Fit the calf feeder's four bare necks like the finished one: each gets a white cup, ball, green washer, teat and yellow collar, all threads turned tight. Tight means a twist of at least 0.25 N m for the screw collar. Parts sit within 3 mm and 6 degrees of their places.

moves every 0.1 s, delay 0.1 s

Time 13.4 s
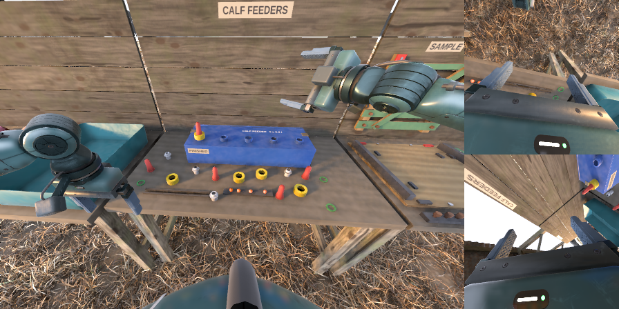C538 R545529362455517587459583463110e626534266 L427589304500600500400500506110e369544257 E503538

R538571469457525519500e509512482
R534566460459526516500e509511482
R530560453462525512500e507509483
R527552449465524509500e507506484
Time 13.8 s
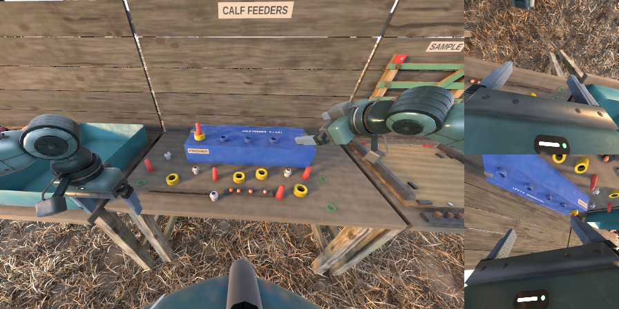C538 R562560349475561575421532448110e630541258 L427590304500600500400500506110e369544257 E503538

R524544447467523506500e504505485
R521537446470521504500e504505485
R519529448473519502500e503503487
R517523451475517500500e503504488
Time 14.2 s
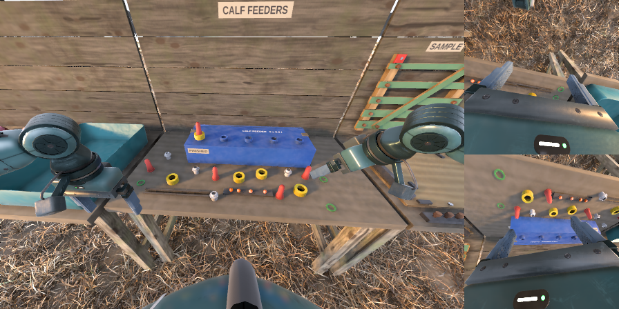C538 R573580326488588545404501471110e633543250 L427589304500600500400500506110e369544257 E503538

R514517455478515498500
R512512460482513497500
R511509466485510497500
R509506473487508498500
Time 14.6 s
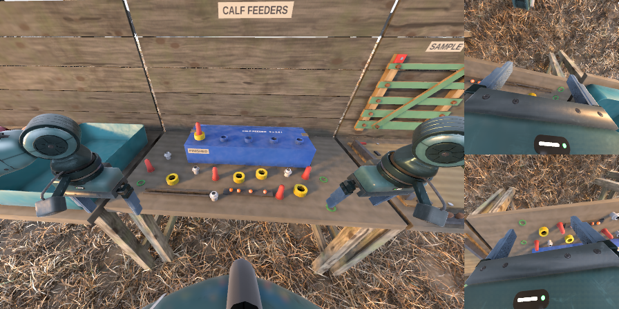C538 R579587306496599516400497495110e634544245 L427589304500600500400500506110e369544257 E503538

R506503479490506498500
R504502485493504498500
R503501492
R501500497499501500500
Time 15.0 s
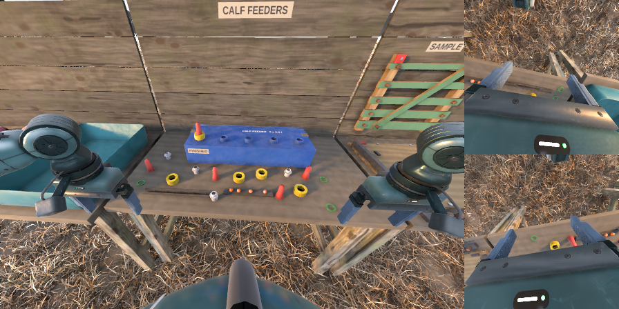C538 R582589296500600501400500505110e634544243 L427589304500600500400500506110e369544257 E503538

R500500500
hold
hold
B501500500
B507499500
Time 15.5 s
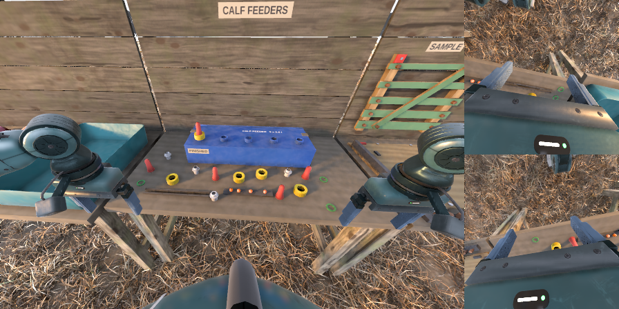C538 R582589295500600500400500506110e634544242 L427589304500600500400500506110e369544257 E503538

B519498499
B532496499
B544495498
B553493498
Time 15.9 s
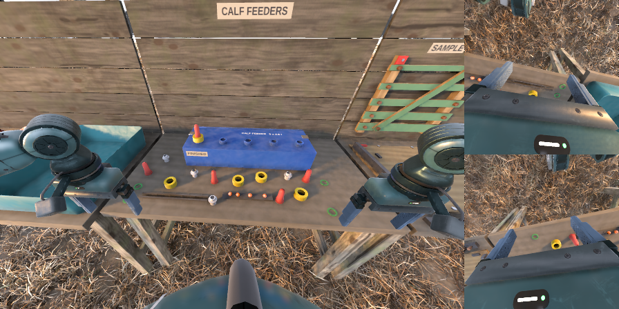C538 R582589295500600500400500506110e635544243 L427589304500600500400500506110e369544258 E503538

B559493498
B562492498
B561492497
B557493497
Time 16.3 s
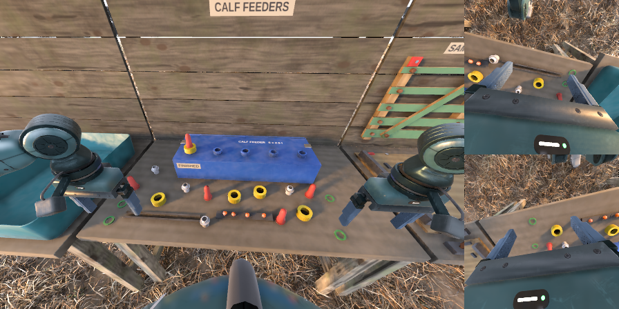C538 R582589295500600500400500506110e634544242 L427589304500600500400500506110e369544257 E503538

B549494498
B540495499
B528497499
B515499499
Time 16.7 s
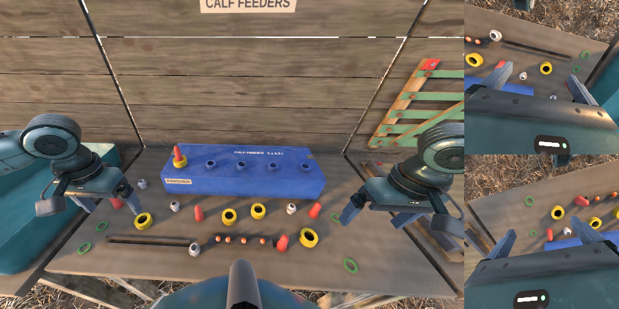C538 R582589295500600500400500506110e634544242 L427590304500600500400500506110e369544257 E503538

hold
hold
hold
hold
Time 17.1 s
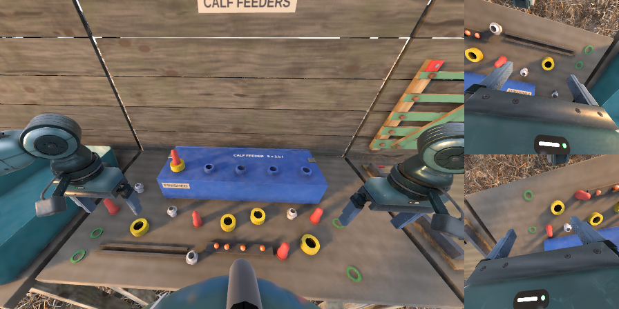C538 R582589295500600500400500506110e635544242 L427589304500600500400500506110e369544258 E503538

hold
hold
hold
E498507
E493523
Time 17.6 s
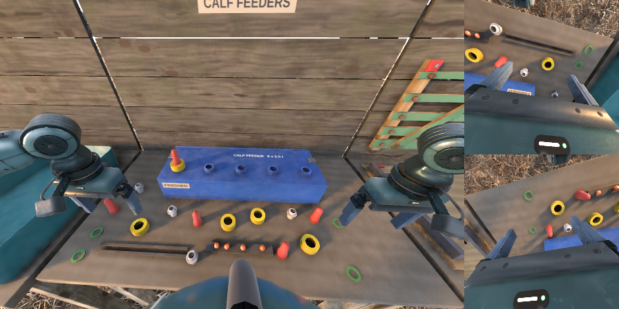C538 R582589295500600500400500506110e634544242 L427589304500600500400500506110e369544257 E503538

E488539
E487541
hold
hold
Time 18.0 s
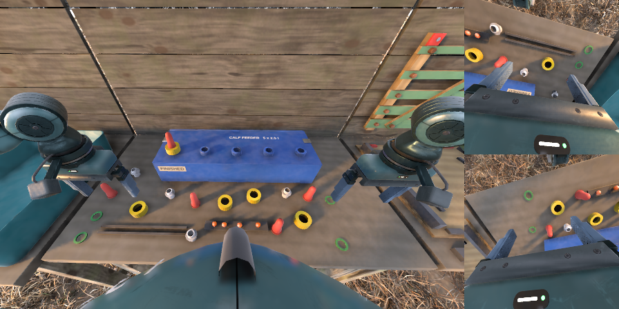C545 R579587299500600500400500502110e634541248 L425587302500600500400500502110e368541254 E501545

hold
hold
hold
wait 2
R494505507500500500460 L502505506500500500460
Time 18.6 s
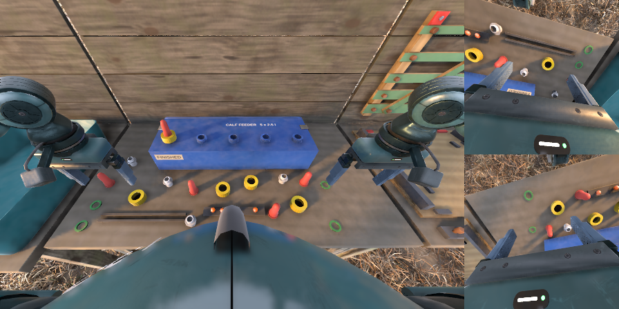C548 R578586301500600500400500501110e633540251 L423586302500600500400500500110e368540252 E500548

R488512514500500500460 L505511512500500500460
R481519522500500500460 L509519520500500500460
R476523529500500500460 L511524526500500500460
R473525532500500500460 L512526529500500500460
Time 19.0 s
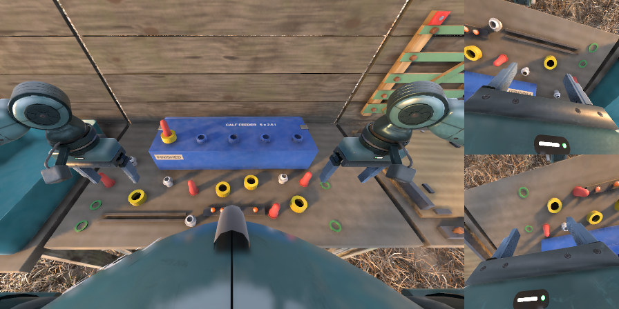C548 R574590307500600500400500501090e631543259 L426590307500600500400500500089e369543257 E500548

R472526532500500500463 L512527530500500500464
R472526531 L512528530
R472526532 L513528530
R473526531 L512527528
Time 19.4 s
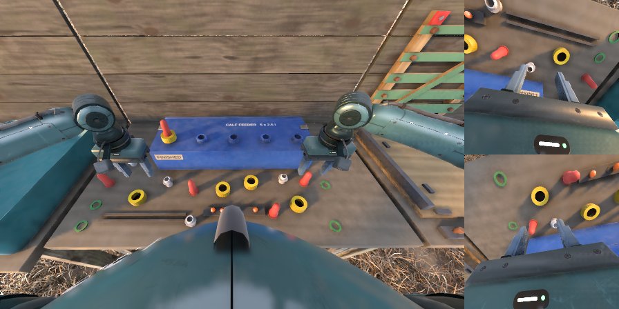C548 R562602320500600499400500501054e622550276 L431602319500600499400500500053e375549269 E500548

R475525529 L510525525
R483522520 L507520516
R492517510e491504508 L503515507
R498509503501500500500 L501508502
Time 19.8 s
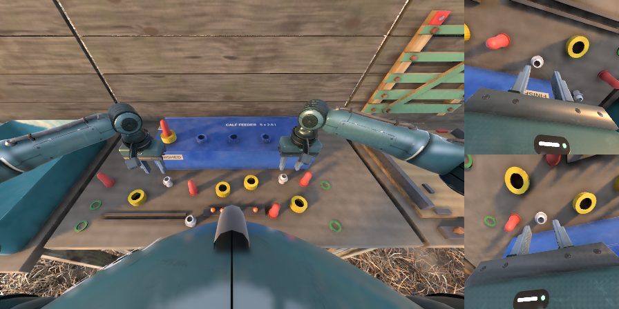C548 R552612332500600499400500500044e611556287 L435613329500600499400500500044e381555278 E500548

R499503501
hold
hold
hold
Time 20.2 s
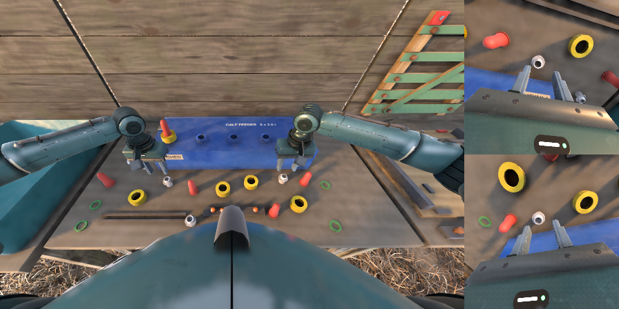C548 R551615333500600500400500500044e610556288 L436615330500600500400500500044e382555278 E500548

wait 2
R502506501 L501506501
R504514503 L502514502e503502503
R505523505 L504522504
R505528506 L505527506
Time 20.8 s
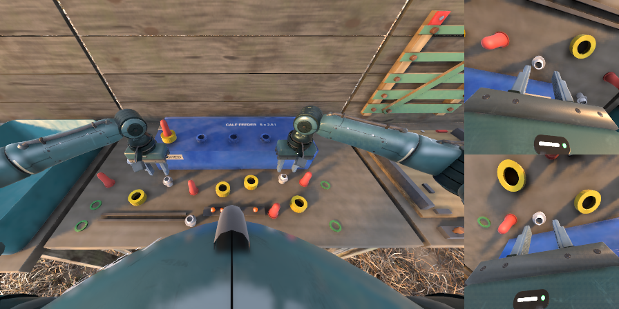C548 R552618334500600500400500501044e611557287 L436618330500600500400500500044e382556279 E500548

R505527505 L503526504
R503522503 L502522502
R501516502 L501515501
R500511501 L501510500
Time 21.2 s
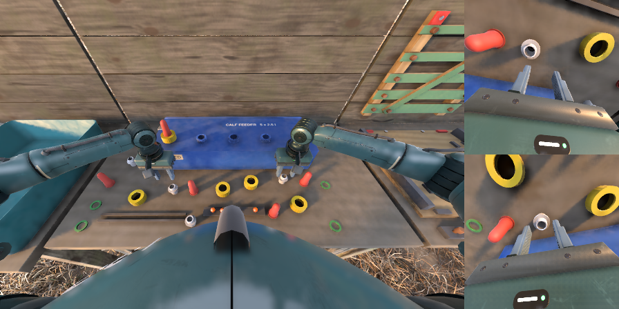C548 R554629335500600500400500500044e609561287 L438629332500600500400500500044e385560280 E500548

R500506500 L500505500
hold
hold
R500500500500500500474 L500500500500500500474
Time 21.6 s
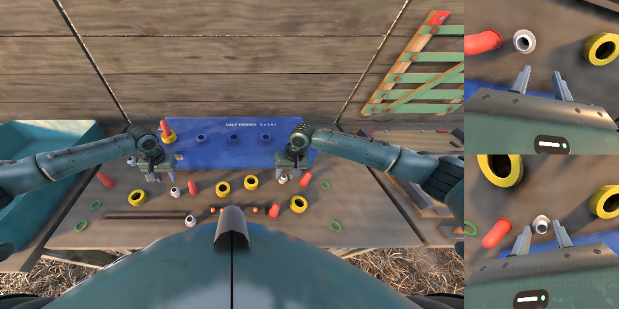C548 R554632336500600500400500500044e609563287 L438631332500600500400500500044e385562280 E500548

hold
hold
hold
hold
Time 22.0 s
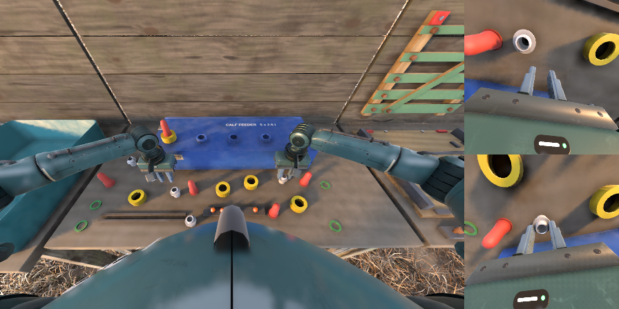C548 R554632336500600500400500500025e609563287 L438631332500600500400500500021e385562280 E500548

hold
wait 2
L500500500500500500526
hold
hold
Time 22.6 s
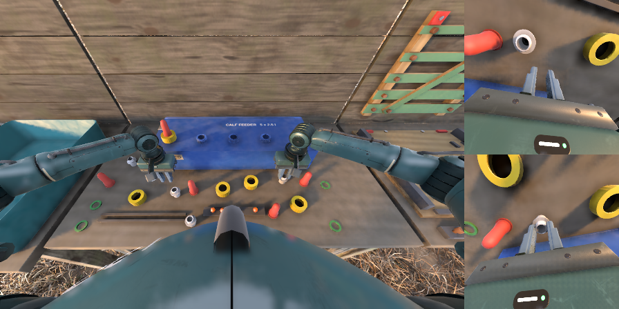C548 R554632336500600500400500500023e609563287 L438631332500600500400500500024e385562280 E500548

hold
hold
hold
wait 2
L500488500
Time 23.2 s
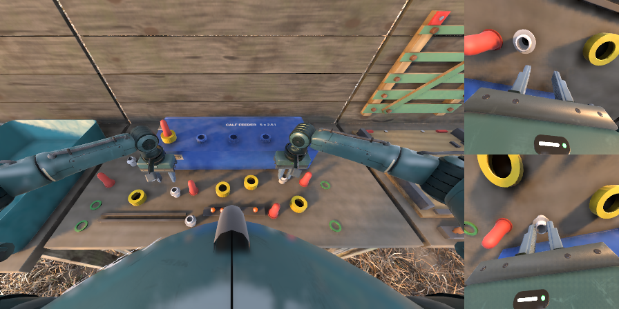C548 R554632336500600500400500500023e609563287 L438631332500600500400500500044e385562280 E500548

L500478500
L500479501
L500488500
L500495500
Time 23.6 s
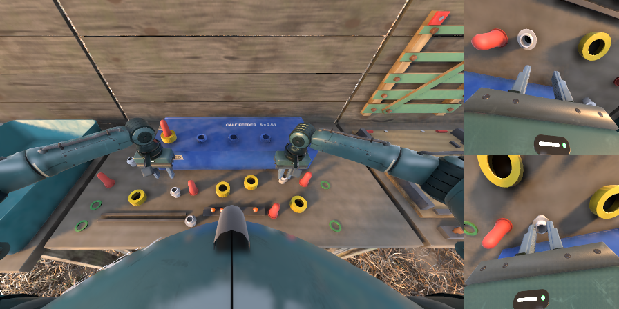C548 R554632336500600500400500500023e609563287 L438624332500600500400500500044e384559280 E500548

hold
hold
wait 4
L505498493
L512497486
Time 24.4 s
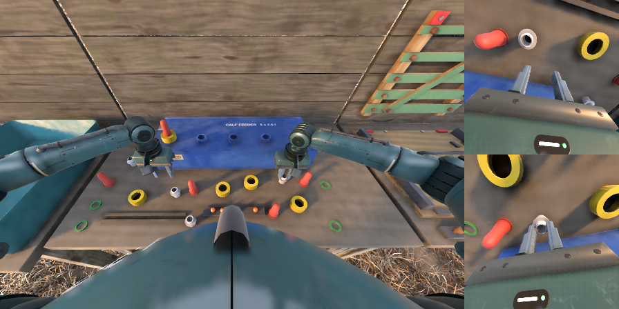C548 R554632336500600500400500500023e609563287 L438623332500600500400500500044e384559280 E500548

L519495478
L523495474
L518502480
L510508489500500500500e502502502
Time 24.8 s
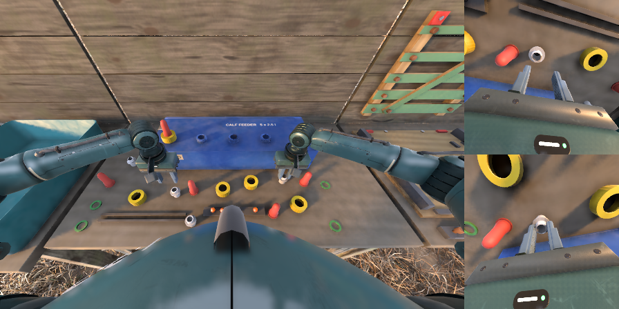C548 R554632336500600500400500500023e609563287 L445621324500600500400500500044e384560280 E500548

L504507495
hold
hold
hold
hold
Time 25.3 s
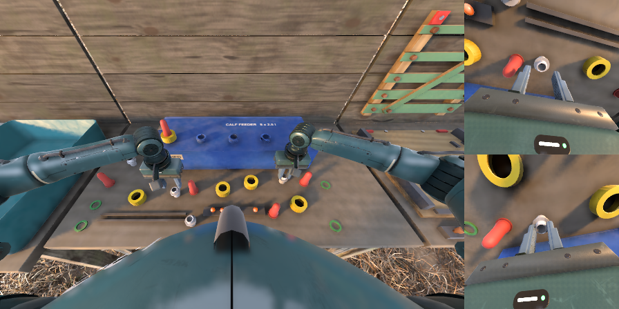C548 R554632336500600500400500500023e609563287 L448623321500600500400500500044e385560280 E500548

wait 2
L500510500
L500519500
L500520500
L500514500
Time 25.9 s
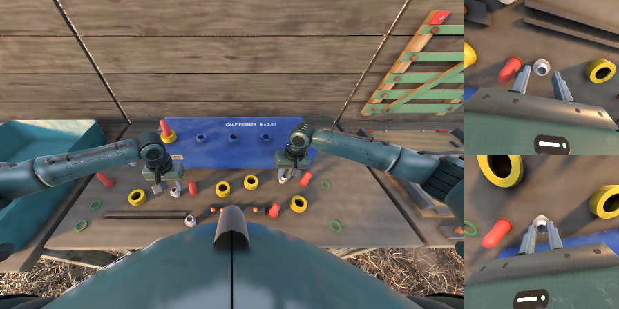C548 R554632336500600500400500500023e609563287 L448629321500600500400500500044e385562280 E500548

L500508500
hold
hold
L500500500500500500474
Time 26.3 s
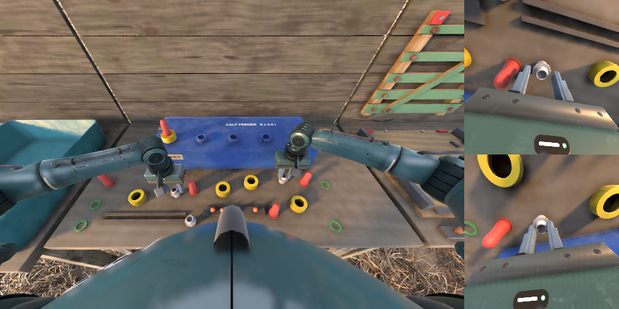C548 R554632336500600500400500500023e609563287 L448631321500600500400500500044e386563280 E500548

hold
hold
hold
hold
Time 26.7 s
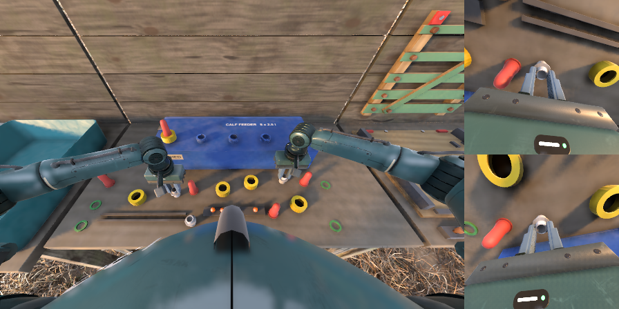C548 R554632336500600500400500500023e609563287 L448632321500600500400500500023e386563280 E500548

hold
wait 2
R500490500 L500488500
R501478500 L501474501
R501465500 L503461505
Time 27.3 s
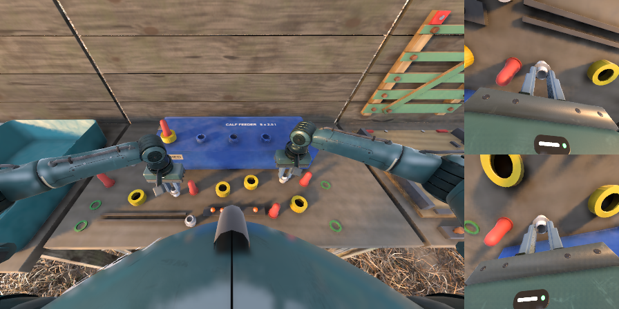C548 R554629336500600500400500500023e609562287 L448628321500600500400500500022e386563280 E500548

R500457499 L505454510
R499453501e503479504 L509452519e509482518
R498452504e500478507 L513456526e516482523
R494454511 L516463534
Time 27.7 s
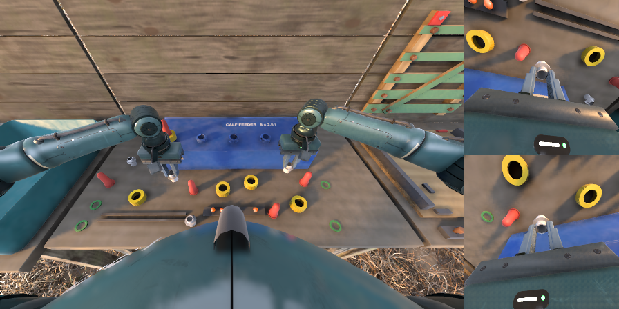C548 R554610336500600500400500500023e611555287 L451609327500600500400500500022e387556284 E500548

R489459519 L518469539
R484467528 L520475543
R480475535 L521478545
R478484539 L521479546
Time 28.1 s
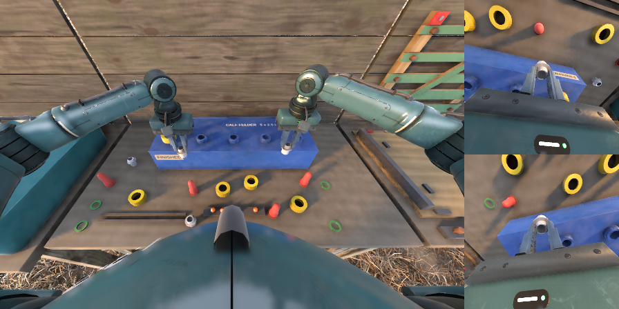C548 R549594346500600500400500501023e605548294 L459596344500600499400500500022e399551296 E500548

R477489542 L521480546
R477492541 L521482545
R479494538 L519486543
R485502528 L513500530
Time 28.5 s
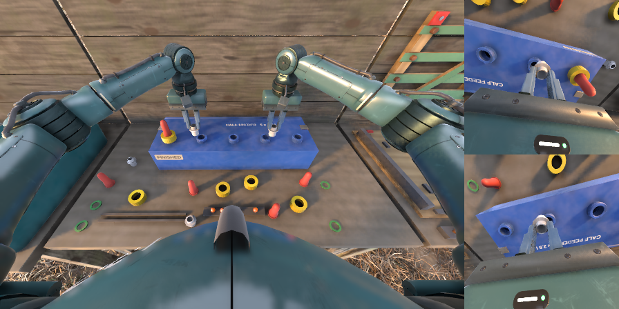C548 R539589363500600499400500501023e588545305 L468588363500600499400500500022e417545307 E500548

R492508516 L506513515
R497508507 L501513505
hold
R501501500501500500500
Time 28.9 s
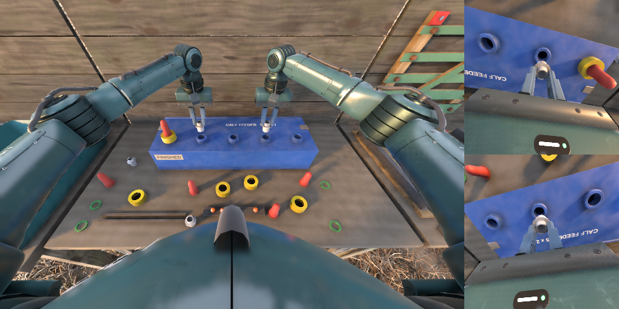C548 R536592369500600499400500500023e578544308 L471591369500600500400500500022e427545310 E500548

hold
R500500500 L500501500
hold
hold
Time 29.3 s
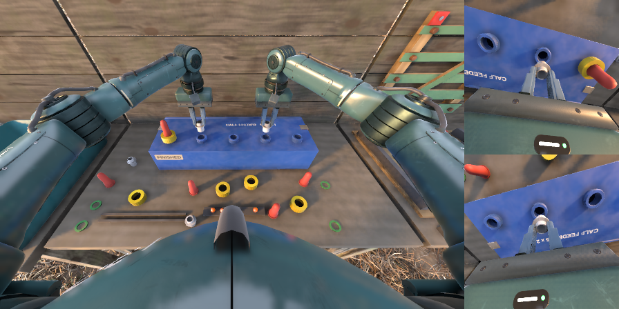C548 R536592369500600500400500500023e579544308 L471591370500600500400500500022e426545310 E500548

hold
R500501499 L500501499
R500503498 L500503498
R501504497 L500504497
R501504497e504500499 L500504497
R501505497e503499499 L499505497e496500500
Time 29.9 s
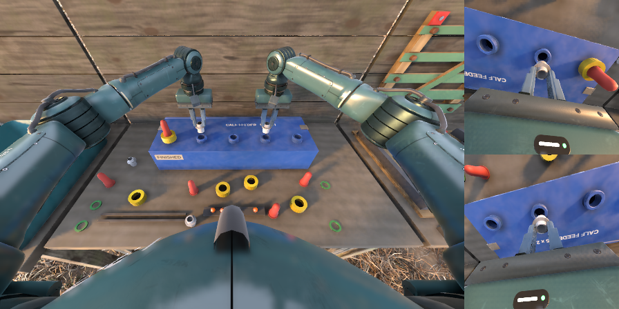C548 R536593369500600500400500500023e579545308 L471592369500600500400500500022e426546309 E500548

R500504497 L499505496
R500505497 L500504496
R501505497 L500505497
R501505498 L500505497
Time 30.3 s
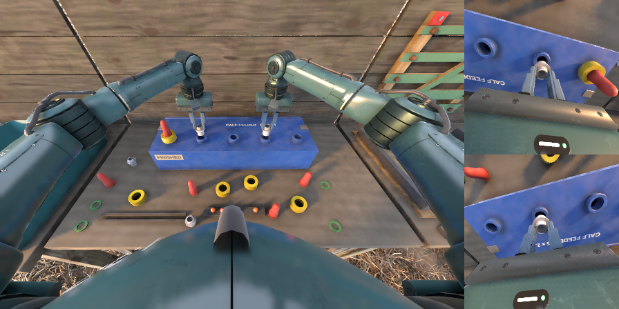C548 R536595367500600500400500500023e581545307 L471595367500600500400500500022e424546309 E500548

R501505498 L500505498
R500505499 L500505499
R500505500 L500505499
R500506500 L500505499
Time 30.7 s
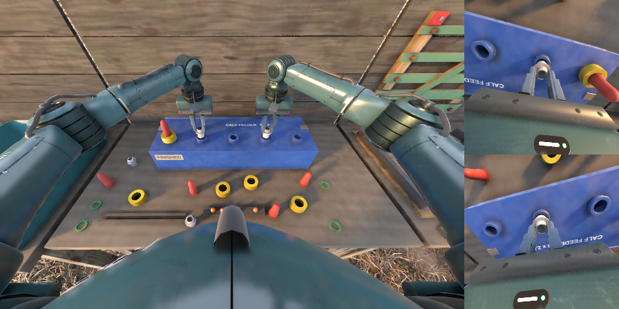C548 R536597366500600500400500500023e582547307 L471597366500600500400500500022e423548309 E500548

R500506500 L500506500
R500505500 L500506500
R500505500 L500506500
R499505500 L500505500
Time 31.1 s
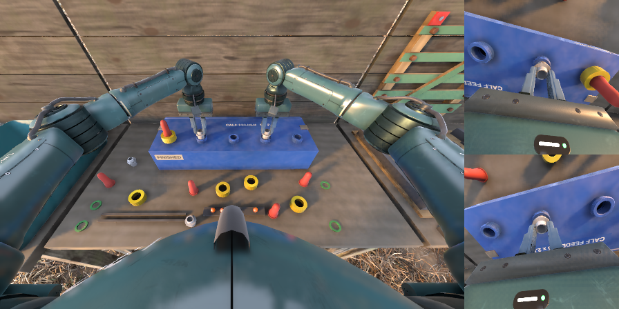C548 R537599366500600500400500500023e582548307 L471599366500600500400500500022e423549308 E500548

R500506500 L500505500
R500506500 L500505500
R500505500 L500506500
R500505500 L500506500
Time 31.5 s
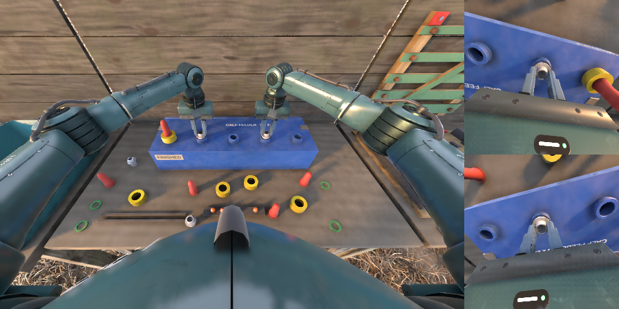C548 R536602366500600500400500500023e582549307 L471601366500600500400500500022e423550308 E500548

R500505500 L500506500
R500505500 L500504500
L500502501
hold
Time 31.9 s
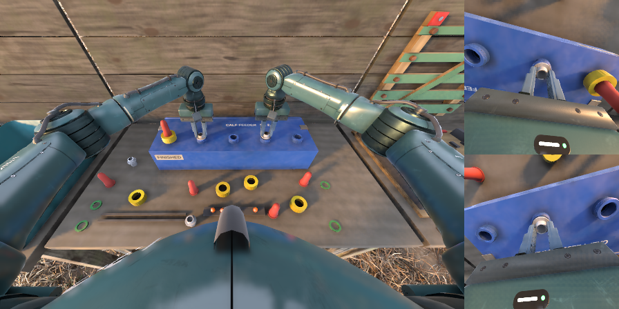C548 R536603367500600501400500500023e581550307 L471604366500600500400500500023e423551308 E500548

R500500500 L500501500
hold
hold
hold
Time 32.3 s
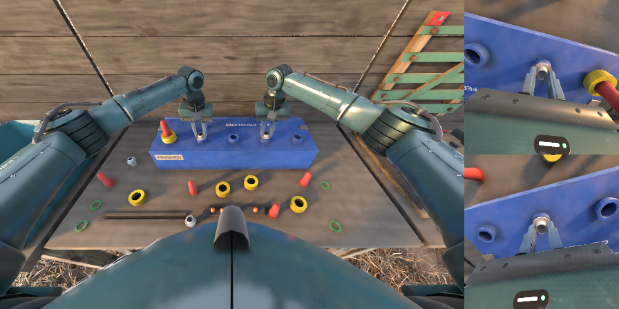C548 R536603366500600500400500500023e581549307 L471603366500600500400500500022e423551308 E500548

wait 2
R500501500500505500500
R500501500500510500500
R500502500500514500500
R500502500500516500500
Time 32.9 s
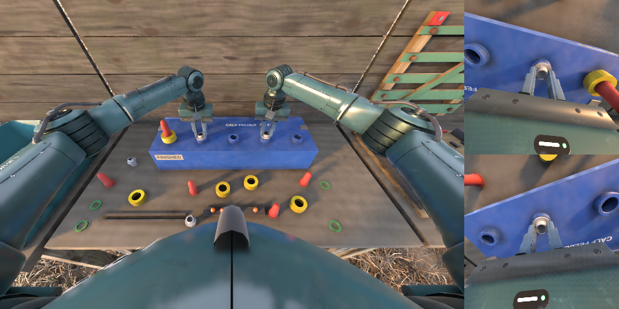C548 R537603366500600500401500510023e581550307 L471604366500600500400500500022e423551308 E500548

R499502500499516500500
R499502500499516500500
R499502500500514500500
R500501500500511501500
